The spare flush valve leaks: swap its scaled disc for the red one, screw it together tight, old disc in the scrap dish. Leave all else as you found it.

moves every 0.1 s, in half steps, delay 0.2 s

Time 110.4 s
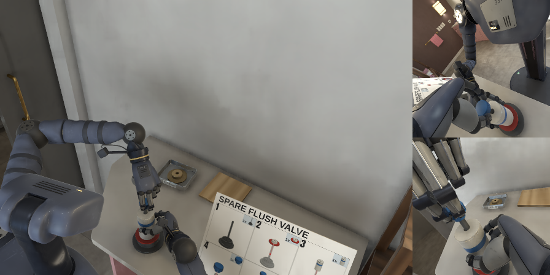C539 R462748440420553529533499594034t524514624i513581625m506545563r490543556l478541551e524763340 L460720440500600500456500590029t517476624i524434624m505430625r490457556l478458551e375677467

R511492496t494486500i502514500m500498507 L492434494t499509500i499489500m501490500r500502507l500502505e499470492
R521486493t493498500i502501500m500499509r500498507l501498506 L486426490t499512500i500487500m500486500l500501504e492470490
R534470487t494495500i501504500l500499503 L481426487t499521500i500480500m500479500r500500504e490470489
R547454483t496489500i500509500m500501504r500500503 L478430484t500522500i500480501m500478500r500500502l501500502e490472489
R541434484t498485499i500514499m500500502r500500502l500500502 L480444485t500516499m500487500r500500502e491478490
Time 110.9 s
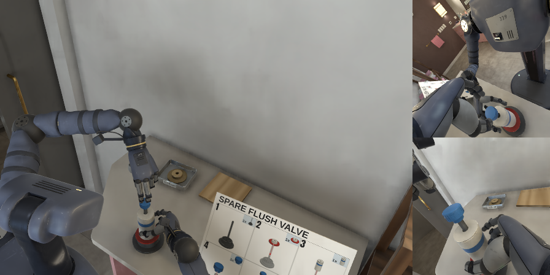C539 R464746439420553528533500594051t519502625i515593625m506543569r490542560l478540554e526762339 L458705439500600500456500590056t515488624i524419625m506416625r490460562l478461556e374670465

R527418491m500500502r500500502 L486458488t500507499i500494499r500500502l500500502e491484492
R513420496 L489476493i500497499l500500502
R504434499r500500502l501500502
R498460501r500499501 L500500500
R498484501i500504499
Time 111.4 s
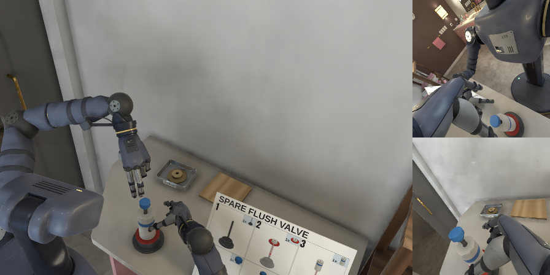C539 R473728436420553528534500594068t515490624i515600625m506543574r490541565l478539558e536753343 L454691436500600500456500590096t515510624i524400626m506396626r490460566l478461559e371664463

hold
hold
hold
hold
hold
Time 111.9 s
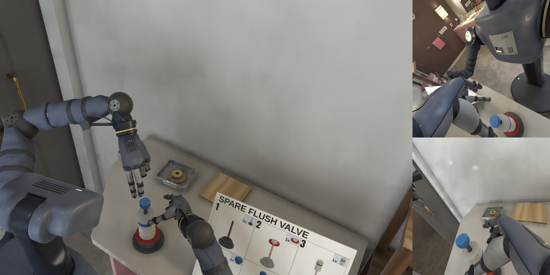C539 R473723436420553528533500594070t515489623i515603624m506543574r490540566l479539559e537751347 L454691436500600500456500590096t515510624i524397625m506396626r490460566l478461559e371664463

hold
hold
hold
hold
hold
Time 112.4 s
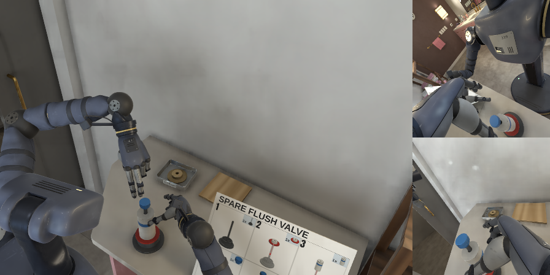C539 R473723436420553528533500594070t515489623i515604624m506543574r490540566l479539559e537751347 L454691436500600500456500590096t515510624i524397625m506396626r490460566l478461559e371664463

hold
hold
hold
hold
hold
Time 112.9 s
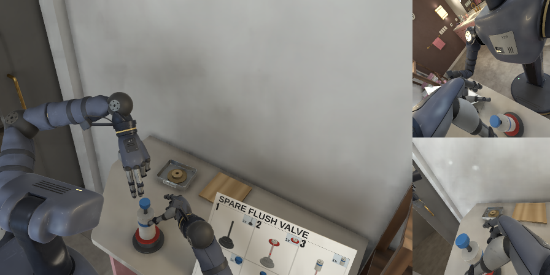C539 R473723436420553528533500594070t515489623i515604624m506543574r490540566l479539559e537751347 L454691436500600500456500590096t515510624i524397625m506396626r490460566l478461559e371664463

done
